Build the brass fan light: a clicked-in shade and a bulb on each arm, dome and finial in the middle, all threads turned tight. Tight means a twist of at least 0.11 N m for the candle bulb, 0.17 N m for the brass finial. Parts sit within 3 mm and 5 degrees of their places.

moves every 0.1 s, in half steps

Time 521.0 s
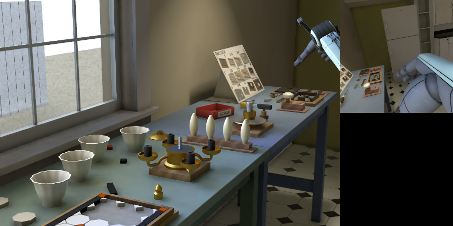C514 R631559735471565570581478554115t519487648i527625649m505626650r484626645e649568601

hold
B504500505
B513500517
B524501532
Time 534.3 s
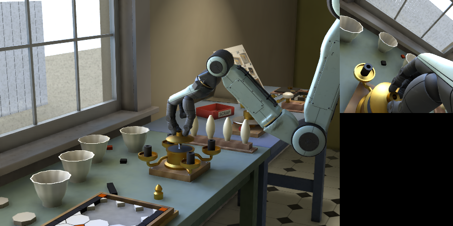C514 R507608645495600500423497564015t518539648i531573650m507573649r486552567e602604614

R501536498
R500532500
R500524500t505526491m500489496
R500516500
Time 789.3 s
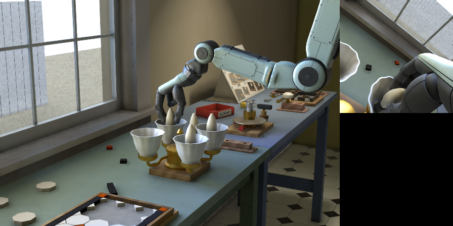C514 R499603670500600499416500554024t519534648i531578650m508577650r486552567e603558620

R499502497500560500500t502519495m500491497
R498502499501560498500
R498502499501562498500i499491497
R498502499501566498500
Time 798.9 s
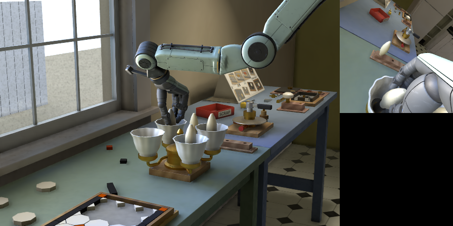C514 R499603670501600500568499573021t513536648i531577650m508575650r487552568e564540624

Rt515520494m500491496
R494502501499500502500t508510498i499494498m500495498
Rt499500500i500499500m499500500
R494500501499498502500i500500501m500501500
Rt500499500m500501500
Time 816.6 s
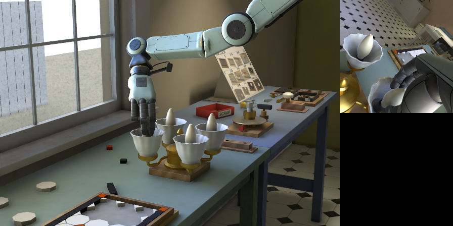C514 R481602637500600500507500400032t519531648i531582650m508582649r487548580e552525637

R500498500500504500500t500504500i500496500m500496500
R500498500500510500500t500504500i500496500m500496500
R501500498500518500500i500496500m500501500
R500500500499536502500t502516496i499493498m499493497r500500498
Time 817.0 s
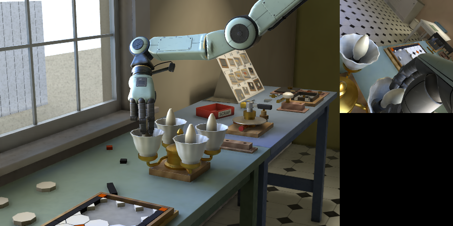C514 R481602637500600500496500400027t519533649i531578650m508580650r487548580e554528637

R502500501499552502500t504533488i498485495m499485494r500500496
R503500499500560500500t505540483i497481493m499482492
R501500498500570500500t505536485i497482494m499483493r500500496
R501500498500576500500t505534487r500500497
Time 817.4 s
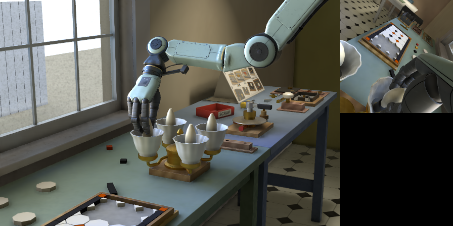C514 R481602637500600500449500414023t519536648i531578650m507578649r487548574e569541633

R501500498500578500500t504531489i497484495m500484494r500500497
R499502497502578501500t504527491i498485496m500486495r500501497
R499502497502576501500t503524492i498487496m500488496r500501497
R501502498500572500500t503521494i498489497m500490497r500501497
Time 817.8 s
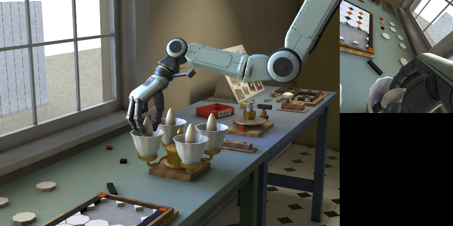C514 R481602637500600500410500456023t519535648i531578650m507578649r487549571e584551625

R501502498500568500500t503518495i498491497m501491497r500501497
R499502497502564501500t502516495m501492497
R499502497502562501500t502515496i499492498m500493498r500501498
R501502498500560500500t502517495m500492497r500502499
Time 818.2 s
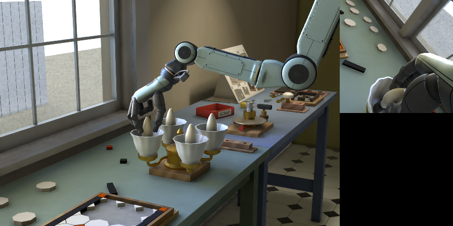C514 R481602637500600500400500504024t519535648i531578650m508578650r487551568e593555618

R500502500500558500500t503520494i499490497m500491496
R498502499501558498500
R499502497501558498500i498490497
R499500497503558499500t503521494i498490497m500490497
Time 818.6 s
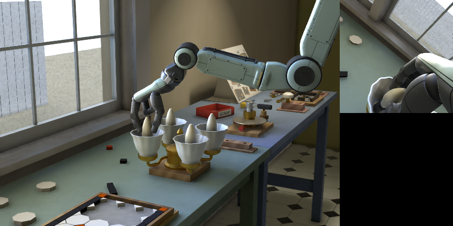C514 R481602637500600499411500546024t519535648i531578650m508578649r487552567e595556614

R498500499503560499500
R498502499501564498500
R498502499500566500500
R498502499500570500500
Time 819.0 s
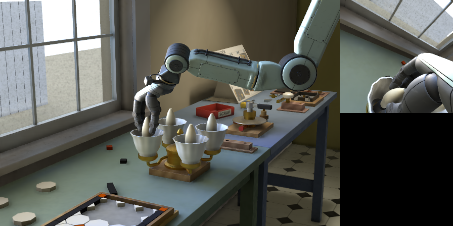C514 R481602637499600500443499582024t519535648i531578650m508578650r487552567e590554611

R498502499499574497500
R498502499499576497500t503519494
R498502499499580497500
R498502499499582497500
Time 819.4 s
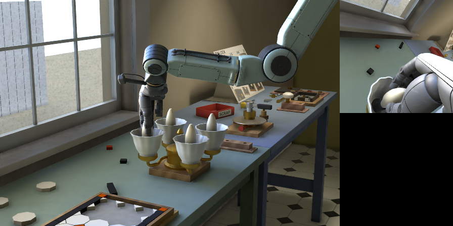C514 R481602637499600500499500600024t519535648i531578650m508578650r487552567e575548608

R497502501499578497500
R497502501499576497500
R497500501499568497500t503521494m499490496
R497500501499560497500
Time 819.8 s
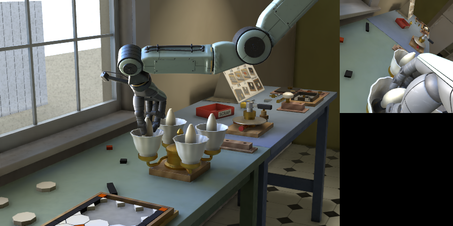C514 R481602637499600500551500586024t519535648i531578650m508578650r487552567e556535608

R499500502498552499500
R500500500498532499500
R500500500498512499500t504522493i498489497
hold
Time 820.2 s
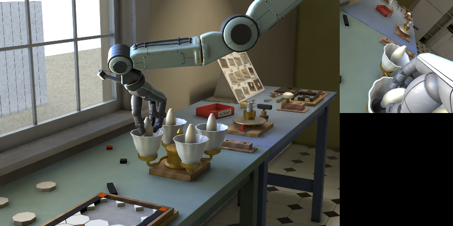C514 R481602637500600500567500574024t519535648i531578650m508578649r487552567e548526610

hold
R500500500500498500500t501512497i499494498m500494498
Rt500501500i500499500m500499500
R500500500500498500500t500499500i500501500m500501500
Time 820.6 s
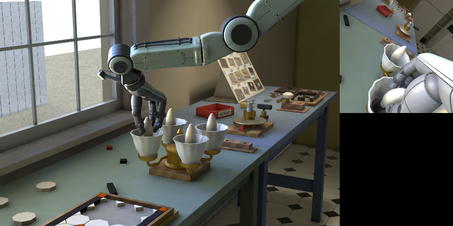C514 R481602637500600500567500575026t519533649i531579650m508578650r487552567e548527610

R500502500500496500500
R500502500500492500500t500500499i500501500m500501500
R500500500500486500500t500499500i500501500m500502500
R500500500500468500500t500496500i500504500m500505500
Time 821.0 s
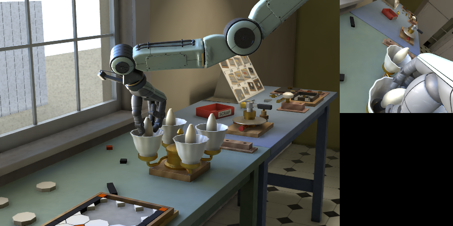C514 R481602637500600500559500581029t519532648i531580650m508580650r487552567e550529610

R500500500500448500500
R503502499500436500500i500502500m500502500r500499502
R503500499502428501500r500498506
R503500499502424501500r500499506
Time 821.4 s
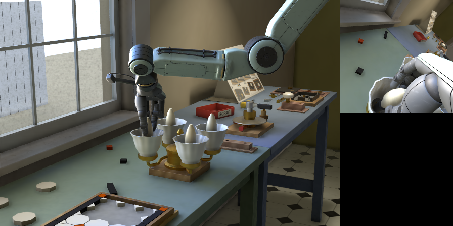C514 R481602637500600500513500599035t519529648i531583650m508583650r487550572e565542608

R501500498502422501500r500499507
R500502500500420500500r500499506
R502502501500422500500m501500500r500498505
R502500501499424502500i500501500
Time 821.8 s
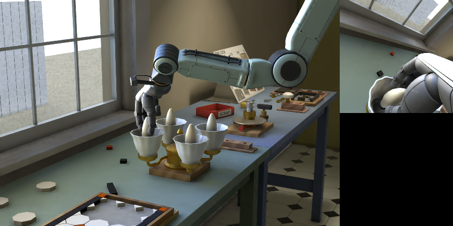C514 R481602636501600500455500589035t519529648i531583650m508583650r487549579e582551610

R502500501499428502500
R502502501499432502500
R500502500499434502500
R499500502499438502500
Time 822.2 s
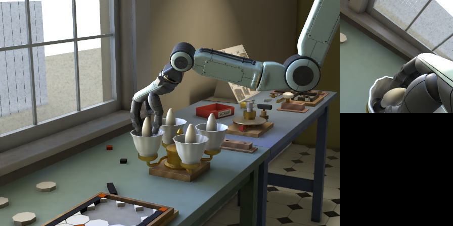C514 R481602637500600501416500555036t519529648i531584650m509583650r487548579e593555613

R499502502499440502500
R499502502499442502500
R500502500497444501500
R500500500498442499500
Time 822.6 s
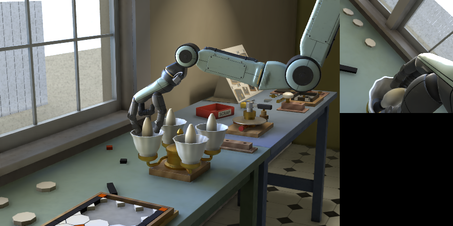C514 R481602637500600500401500514036t519529648i531584650m509583650r487548579e595556616

R499500502500440500500
R499500502499440502500
R500500500498438499500
R499500502498434499500
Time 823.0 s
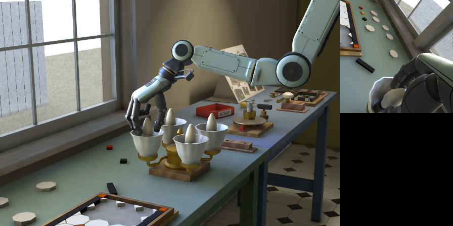C514 R481602637499600501406500467036t519529648i531584650m509583650r487548579e590554621

R499500502498430499500
R499500502498428499500
R499500502499424497500
R499500502501422498500
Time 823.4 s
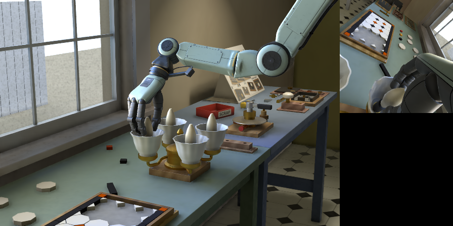C514 R481602637499600501437500422036t519529648i531584650m509583650r487548579e577547629

R500498500498424499500
R500498500498426499500
R500498500501434498500
R498500499501442498500
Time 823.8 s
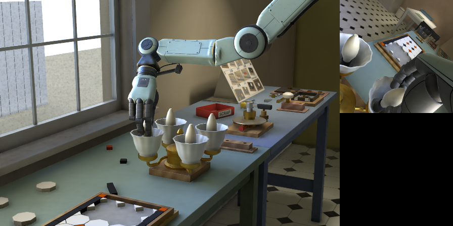C514 R481602637499600500485500401036t519529648i531584650m509583650r487548579e561535635

R498500499501448498500
R500498500499462497500
hold
hold
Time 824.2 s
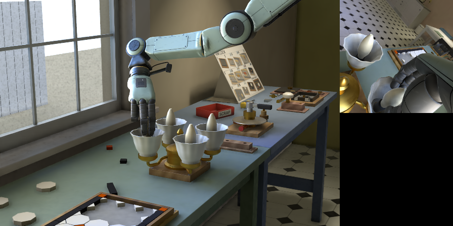C514 R481602637500600500508500400036t519529648i531584650m509583650r487548579e551524638

R501498498502500501500
R500498500
R500500500500500500500
Rt500503500i500496500m500497500
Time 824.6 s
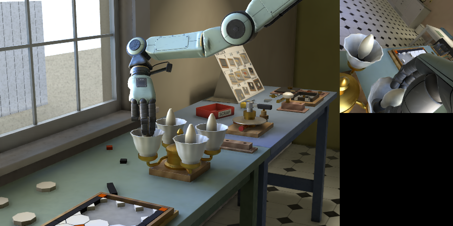C514 R481602637500600500508500400036t519529648i531584650m509583650r487548579e551525637

R500502500500502500500t500504500i500495500m500495500
R500502500500504500500i500495500
Rt500503500i500496500m500496500
R500500500500506500500t500503500i499499500m500501500
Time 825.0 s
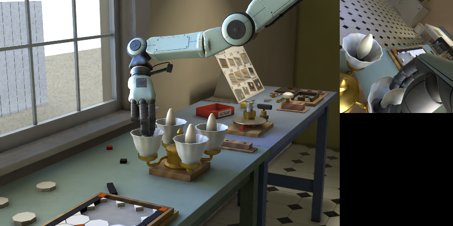C514 R481602637500600500506500400028t519532648i531579650m509579650r487548579e552525637

R500500500500514500500t501509498i499495498m499495498
R502500501500528500500t503526492i498486496m499487495r500501497
R502500501500546500500t505540483i497478492m499480491r500500496
R503500499500558500500t505538484i497479493m499482492
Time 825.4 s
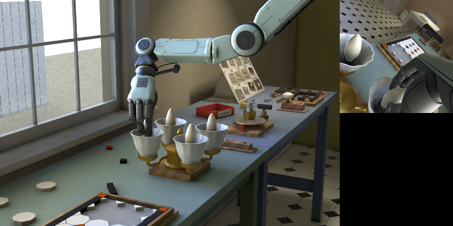C514 R481602637500600500479500402023t519535648i531578650m508578649r487549576e559533636

R503500499500566500500t505537485m499481492r500500497
R501500498500572500500t505534487i497481494m499482493r500500497
R501500498500576500500t504529490i497484495m500484494r500500497
R501500498502576501500t504525492i498486496m500487495r500501497
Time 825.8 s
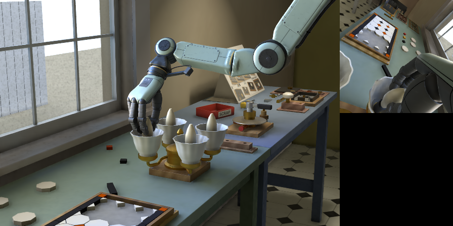C514 R481602637500600500431500428023t519535648i531577650m508578650r487549572e575546630

R501500498502576501500t503519494i498489497m500490496r500501497
R501500498502574501500t502515496i498491498m500492497r500501497
R501500498500570500500t502512497i498493498m500493498r500501497
R501500498500564500500
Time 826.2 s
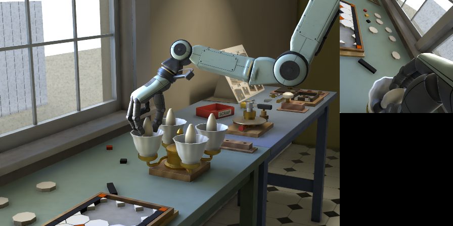C514 R481602637500600499403500475024t519534648i531578650m508578650r487550568e589553622

R501502498502562501500r500502499
R501502498502560501500t503514496m500493497
R501500498501558498500t503515496i499491498
R501502498501558498500t503516496m500492497
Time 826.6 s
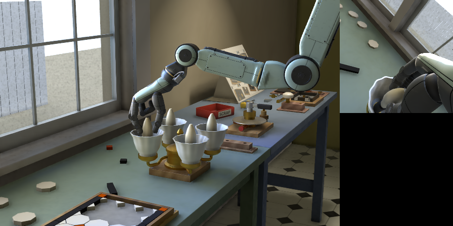C514 R481602637500600499402500520024t519534648i531578650m508578650r487552568e595556617

R499502497503558499500t502518495i498489497m500490496
R501500498503558499500
R501500498501560498500t502517495i498490497m500491497
R499502497501562498500
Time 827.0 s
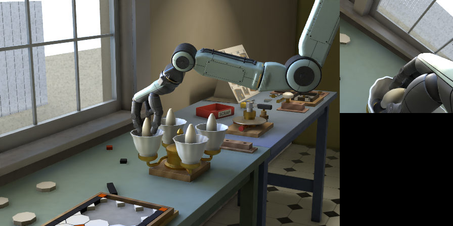C514 R481602637499600500421500561024t519534648i531577650m508578650r487552568e594556613

R499502497501564498500
R499500497501568498500
R498502499499572497500
R498502499499574497500t503516496i498491497
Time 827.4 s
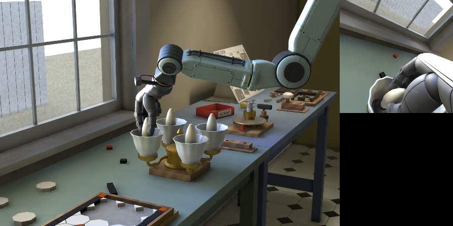C514 R481603637499600499462500592024t519534648i531577650m508577650r487552568e585553610

R499502497501578498500m500492497
R499502497499582497500
R498500499499580497500t503518495i498490497
R498500499499578497500m499491496
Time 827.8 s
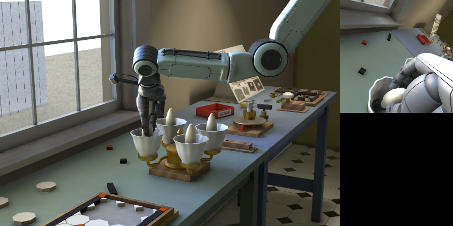C514 R481603637498600500521500598024t519534648i531577650m508577650r487552568e568544608

R498500499499572497500t503519495
R498500499499564497500i498489497
R498500499499556497500t503520494m500490496
R498500499499544497500
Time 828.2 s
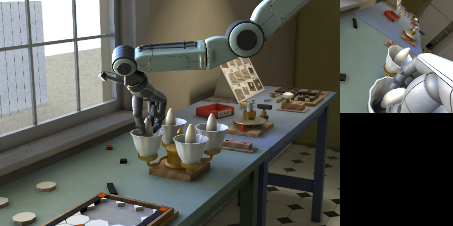C514 R481603637499600501563500578024t519534648i531577650m507577649r487552568e551530609

R498500499498522499500
Rt503520494
R500500500498500499500
hold
